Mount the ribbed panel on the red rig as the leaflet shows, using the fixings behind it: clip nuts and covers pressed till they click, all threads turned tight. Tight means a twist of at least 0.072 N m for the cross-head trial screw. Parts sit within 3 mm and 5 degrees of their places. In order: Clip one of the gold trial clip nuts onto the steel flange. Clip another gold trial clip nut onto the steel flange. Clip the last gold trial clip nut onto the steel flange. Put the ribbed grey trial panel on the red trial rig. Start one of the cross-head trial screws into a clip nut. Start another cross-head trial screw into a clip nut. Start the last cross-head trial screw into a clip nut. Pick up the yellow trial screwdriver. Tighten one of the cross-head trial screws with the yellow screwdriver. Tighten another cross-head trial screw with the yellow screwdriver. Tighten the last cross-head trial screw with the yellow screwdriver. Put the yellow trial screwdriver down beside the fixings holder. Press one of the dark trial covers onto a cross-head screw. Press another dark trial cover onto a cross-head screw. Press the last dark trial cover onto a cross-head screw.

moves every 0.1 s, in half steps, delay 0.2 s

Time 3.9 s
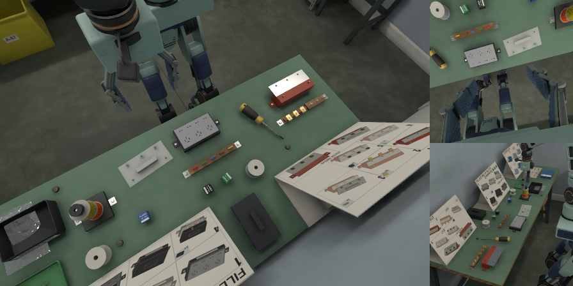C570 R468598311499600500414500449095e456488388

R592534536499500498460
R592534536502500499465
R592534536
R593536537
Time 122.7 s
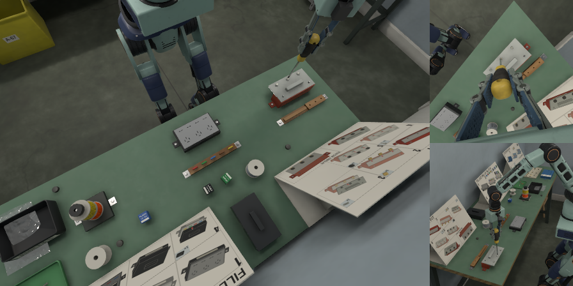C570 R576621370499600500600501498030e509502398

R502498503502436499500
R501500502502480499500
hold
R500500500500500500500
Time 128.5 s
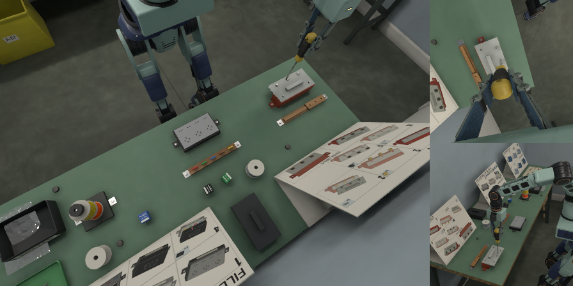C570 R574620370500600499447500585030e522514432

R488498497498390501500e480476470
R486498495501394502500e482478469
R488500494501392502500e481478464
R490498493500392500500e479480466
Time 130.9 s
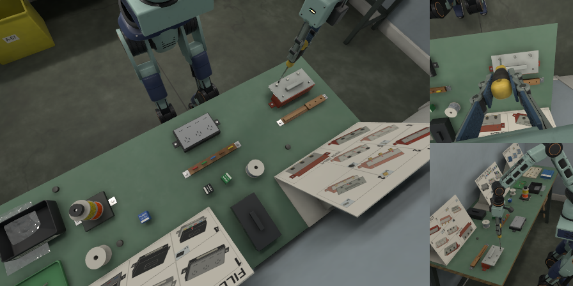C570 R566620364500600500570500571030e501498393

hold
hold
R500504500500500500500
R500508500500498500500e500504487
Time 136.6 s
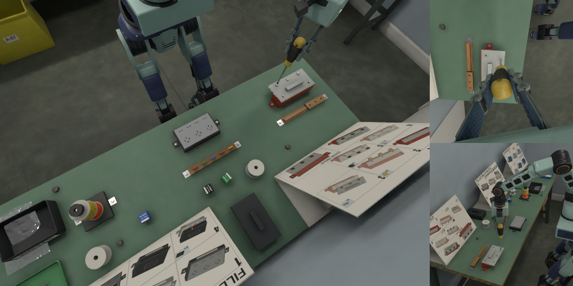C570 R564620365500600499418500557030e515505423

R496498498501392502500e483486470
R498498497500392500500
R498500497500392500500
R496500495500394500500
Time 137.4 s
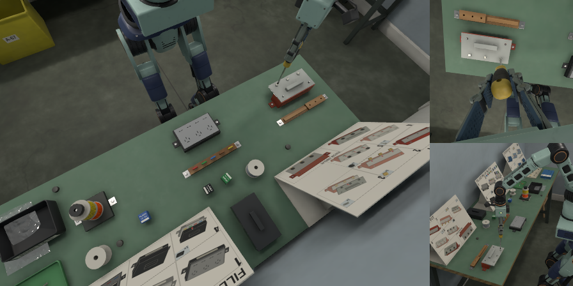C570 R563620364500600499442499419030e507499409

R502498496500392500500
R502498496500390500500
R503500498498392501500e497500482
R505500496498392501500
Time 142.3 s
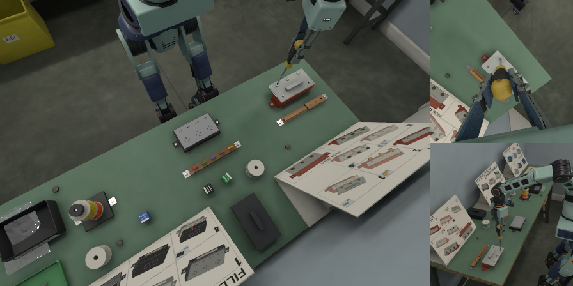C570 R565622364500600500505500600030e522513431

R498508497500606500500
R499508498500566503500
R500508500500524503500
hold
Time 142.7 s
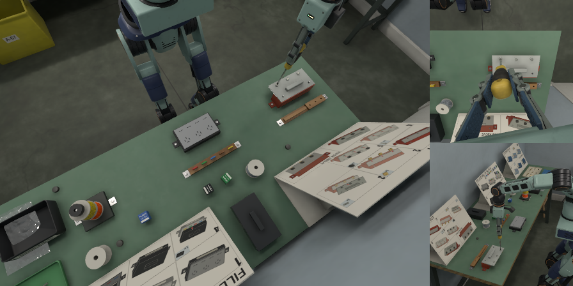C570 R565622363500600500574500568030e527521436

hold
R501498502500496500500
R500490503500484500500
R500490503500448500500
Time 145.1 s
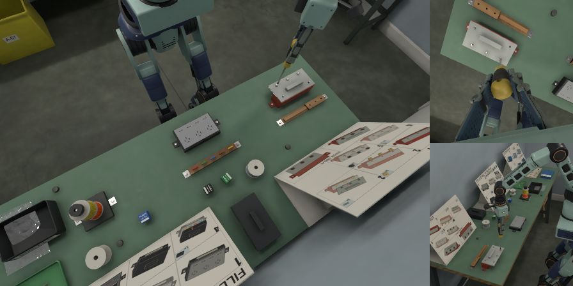C570 R563620364500600500479500402030e506498408

R502498496498392501500
R503498498500392500500
R505500496500392500500
R506500498500392500500
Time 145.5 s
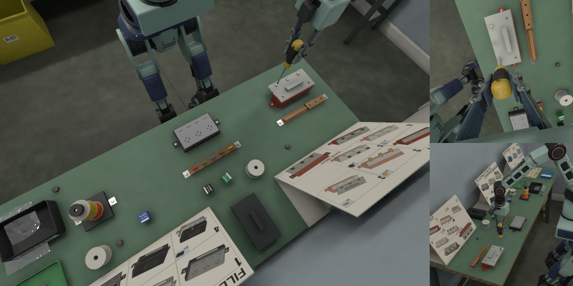C570 R563620363499600499559500419030e505498403

R506500501500392500500e494502482
R504500502500392500500
R504500502500392500500
R504500502500392500500
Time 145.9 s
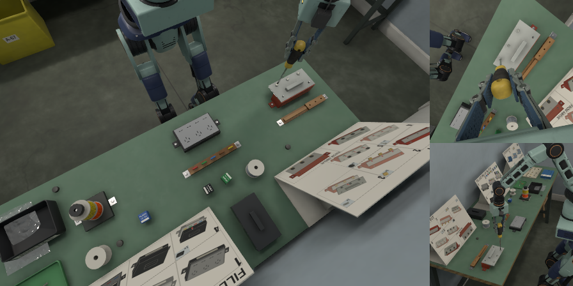C570 R565620363500600499599500489030e503498397

R502500503500400500500
R502500503500436500500
hold
R500500500500496500500
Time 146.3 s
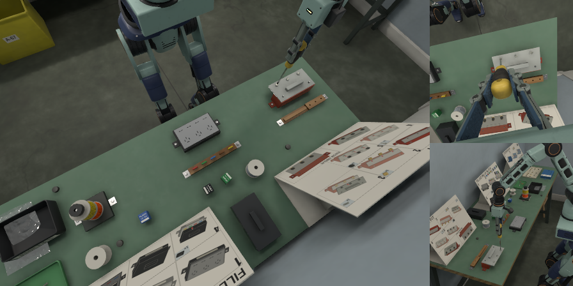C570 R565620363500600499583501556030e501498392

hold
hold
R500502500
R500508500
R500510500
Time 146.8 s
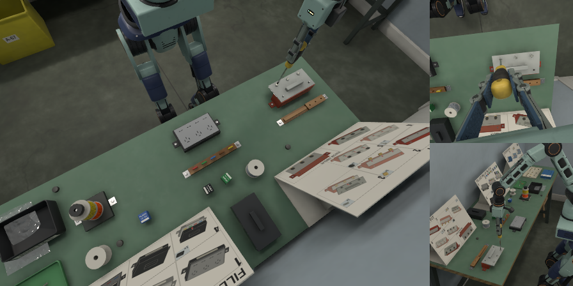C570 R565620363500600499577501564030e500498392

R499510498500506500500
R499506498500542500500e510502513
R496506498500584500500
R496506498500602500500
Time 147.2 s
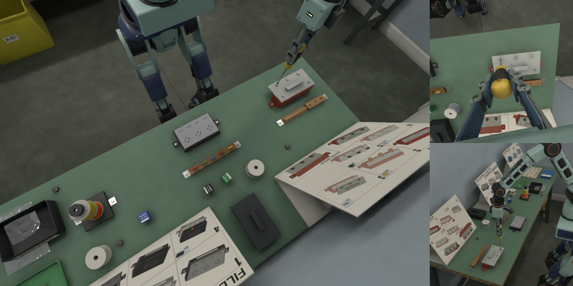C570 R565622363500600499578500563030e501498391

R494506499500606500500
R494506499500604500500e514502525
R494506499500604500500
R494506502500606500500
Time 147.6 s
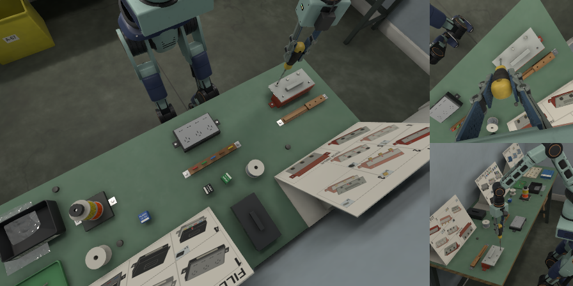C570 R564622363500600500600500498030e503498396

R495506504500606500500
R497506502500604500500
R497506502501606502500e516506528
R498506504500608500500
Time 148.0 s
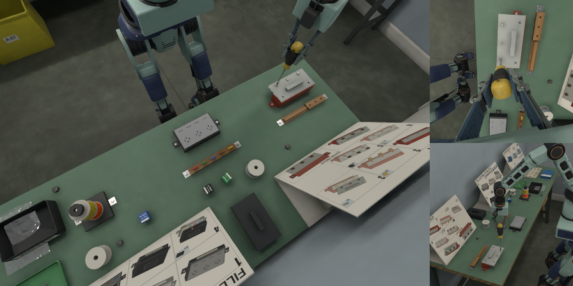C570 R563622363500600500569500428030e504498401

R498506507500606500500
R499506506500606500500
R499506506500606500500e518510531
R501506504500606500500
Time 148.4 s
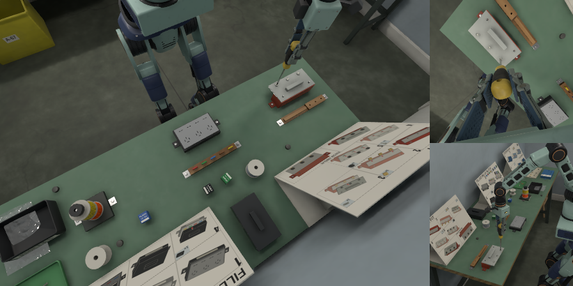C570 R563622364500600499496499400030e507499406

R502506506500606500500
R502506503500606500500
R502506503500604500500e522516533
R504506502500608500500
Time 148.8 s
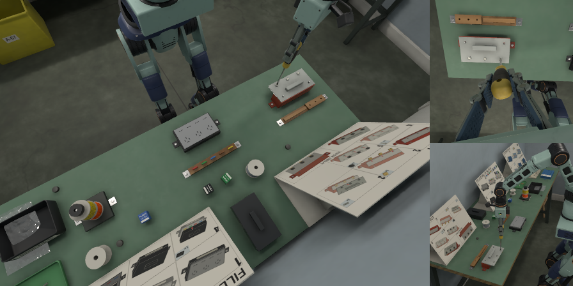C570 R563622365500600500426500433030e510500413

R505506504500606500500
R504506502500606500500
R506506501500604500500e528528537
R504506499501608502500
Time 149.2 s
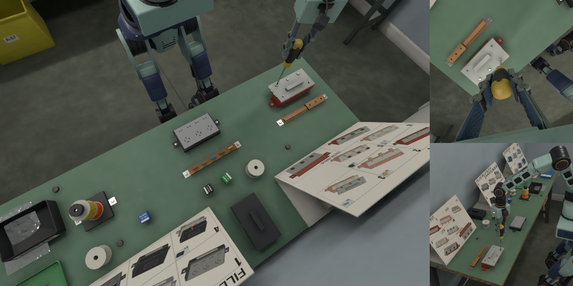C570 R564622365500600500400500506030e514503419

R504506499501608502500
R504506499500606500500
R503506498498606501500e526534535
R503506498501606502500
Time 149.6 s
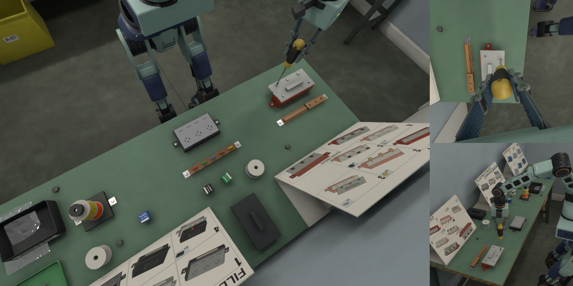C570 R565622365500600500434500575030e519509426

R502506496500604500500
R500506497500606500500e526540531
R499506496500608500500
R499506496501606502500
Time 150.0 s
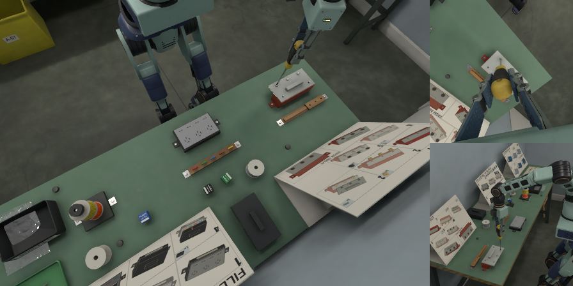C570 R565622364500600500506500600030e523515432

R498506497501598502500
R499506498498562501500
R498506501498526501500
hold
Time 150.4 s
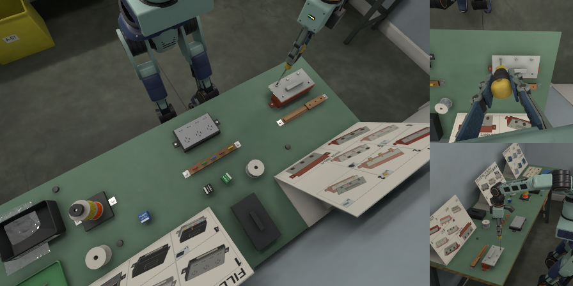C570 R565622363500600500568500573030e528522437

R500506500
hold
R500504500
R498494501500498500500
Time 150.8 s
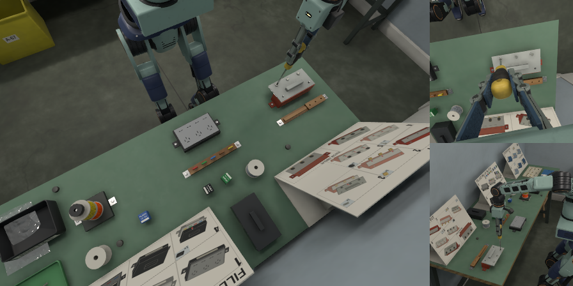C570 R565622363500600499580500560030e528523438

R499480498500488500500
R495462486500460500500e489478486
R491460472501432502500
R492470466501416502500
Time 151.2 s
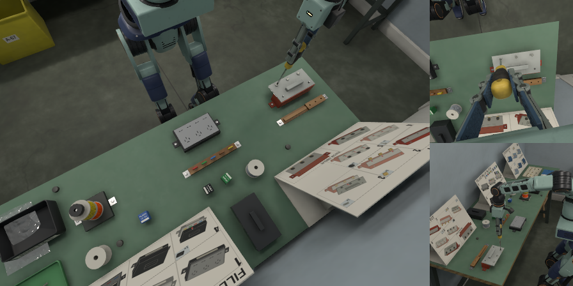C570 R565621363500600499579500561030e527522438

R492480466500414500500
R490486467499412498500
R489492466499410498500e483474458
R490496463500408500500e486480455
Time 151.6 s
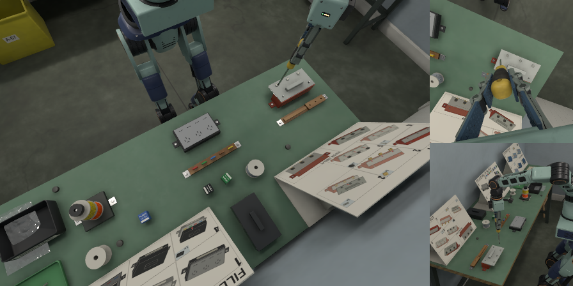C570 R563613356499600500530500595030e524515430

R490498463500408500500e487480452
R490498463500408500500e487482452
R488498461500408500500
R490500460500406500500
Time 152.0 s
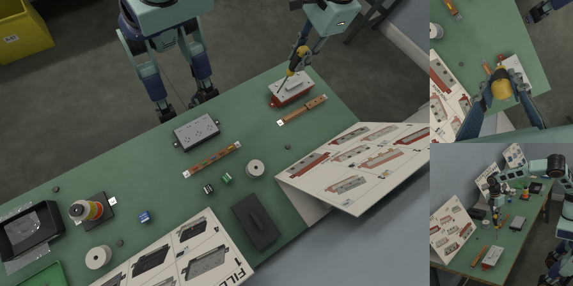C570 R561612348500600500462500592030e521510420

R490498460499406498500
R487498460499406498500
R488498461500410500500e489494458
R490500460498408501500e491498462
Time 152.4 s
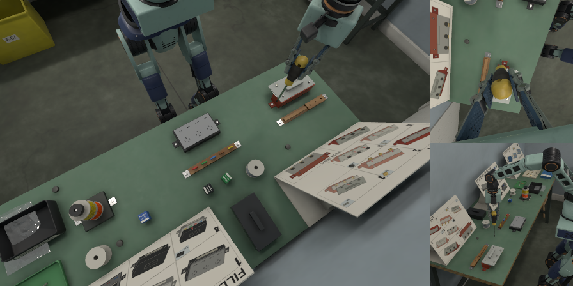C570 R558612340500600500410500544030e517506409

R488500461498406501500e487498460
R490502463500406500500e484496459
R490506467499412498500e487498462
R493514470494424495500
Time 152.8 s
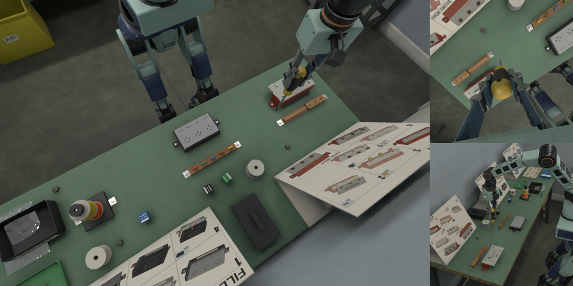C570 R556612331499600499403499475030e514505399

R495528476487442490500
R497556482478468477500
R502578489471490464500
R501576494472500466500
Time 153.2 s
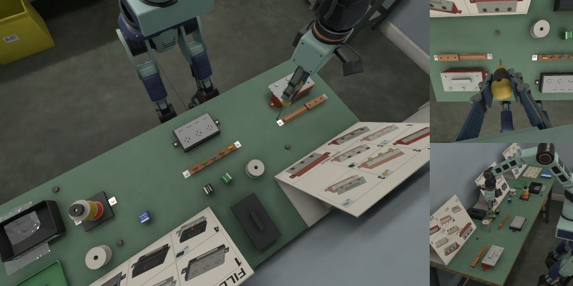C570 R554616324504600496432500427030e510504393

R499564498477502472500
R497552500482502479500
R494536499490502490500
R494524502
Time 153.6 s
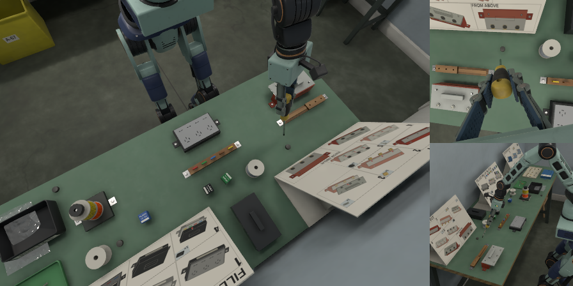C570 R555632323528593477436500423030e503501387

R492516509504502502500
R484514515505500504500
R473518520507500510500
R469524526510500513500e531506524
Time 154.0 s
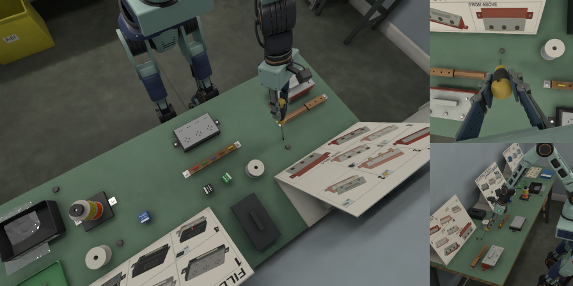C570 R554638323531591473435500424030e499501380

R469526526510500513500e531510522
R468532527511500512500e531514514
R469536526512500513500e532518506
R472540523511500514500
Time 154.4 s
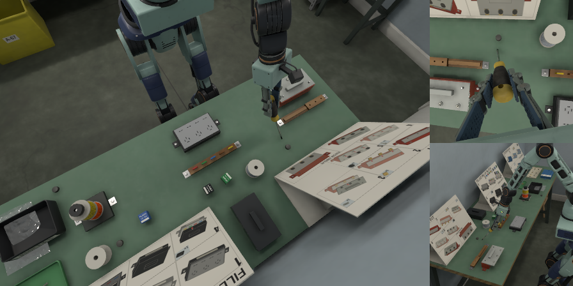C570 R548642328525594478435499424031e502502383

R476542521511500514500
R478544517511500514500
R481546514510500513500
R484548515510502513500
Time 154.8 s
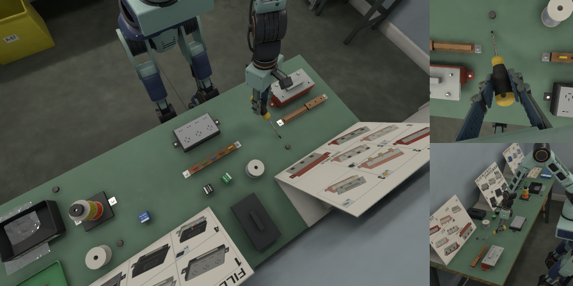C570 R542650334516598486435500424031e509506383

R487548512511500512500
R490546507511500512500
R494542505508500511500
R497534502506500508500
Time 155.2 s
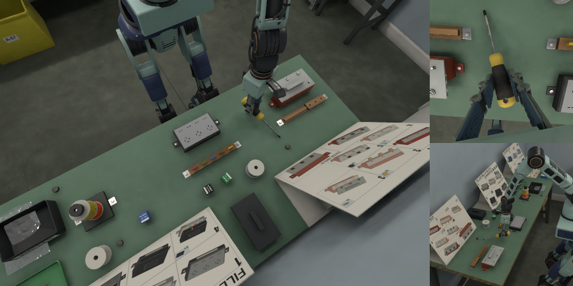C570 R538661337507600493435500424031e517514381

R498522501505500506500
R500512500504500505519
R500506500
hold
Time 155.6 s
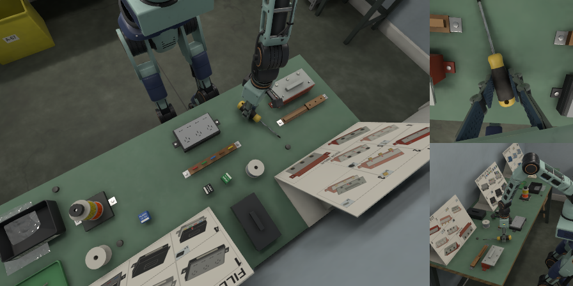C570 R537668337501600499435500424031e522521379

hold
hold
hold
hold
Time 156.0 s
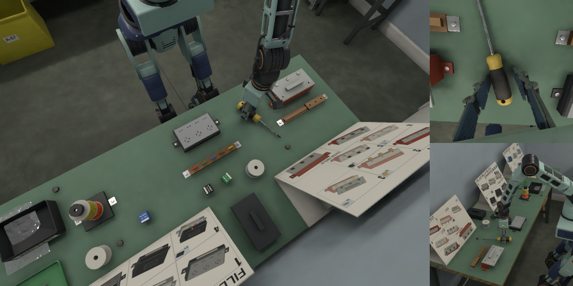C570 R537669337500600499435499424050e523522379

hold
R500470500
R500438500500504500500e485464536
R499416498500512500500e479454548
R496408498500518500500e474450549
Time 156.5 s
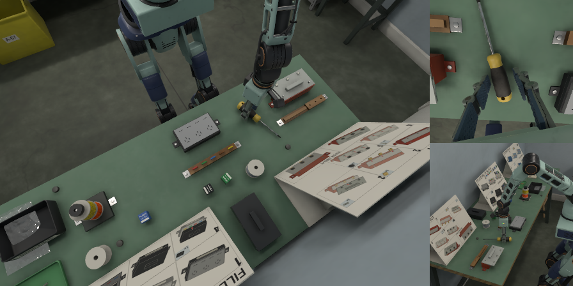C570 R537664337500600499435499424050e523520380

R494406495500522500500e470452547
R488412494501524502500e470460540
R486434491501534502500e480474530
R484464489501546502506
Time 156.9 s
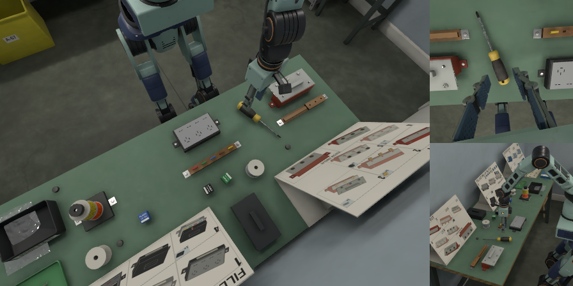C570 R536644336500600499425500434050e517509391

R483482488501566502500
R485488486500582500500
R484492489500586500500
R482496489500590500500e523516518
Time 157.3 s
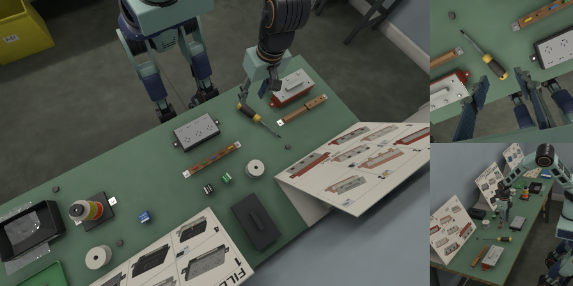C570 R532636334500600500404500471056e514506396

R480498487500590500500e525520516
R479498486500590500500e523520510
R478500484500590500500e523520508
R479500486500584500500e524520505
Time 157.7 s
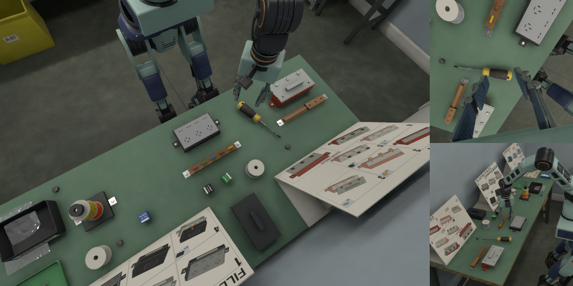C570 R528635331500600500407500538056e518509399

R488500491500552500500e514514502
hold
R500500500
hold
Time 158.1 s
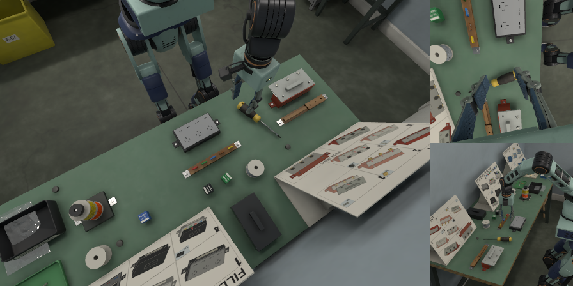C570 R525635329500600500436500577056e523513400

R500500500500500500500
B502496500
B507488500
B513480499
B517473499
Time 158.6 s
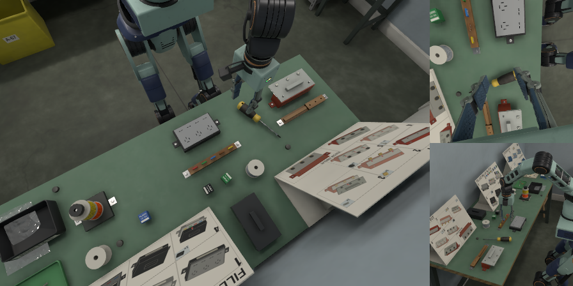C570 R524635329500600500436500577056e522513400

B518471499
B518470499
B516473499
B513479500
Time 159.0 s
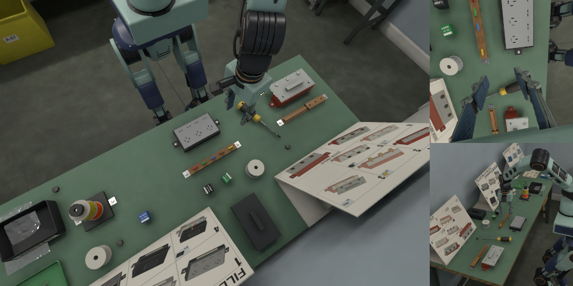C570 R518635317500600500436500577056e517513388

B508487500
hold
hold
R496500498 B500500500
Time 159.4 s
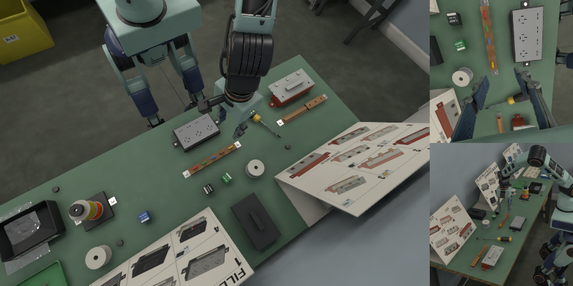C570 R513635307500600500436500577056e511513378

R478500477
R455500454500502500500
R439502438500504500500
R427502430500504500500
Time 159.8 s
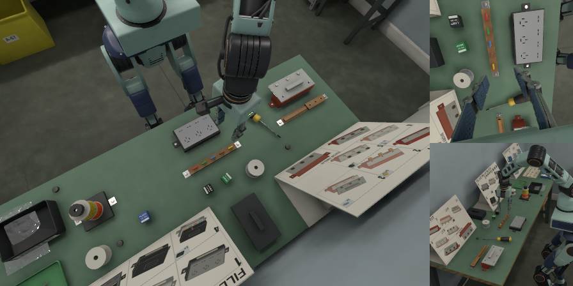C570 R511635305500600500437500577056e511513376

R422502426500504500500e486516431
R421500424500504500500e484520429
R424500425499504498500e480520430
R422502423497504500500
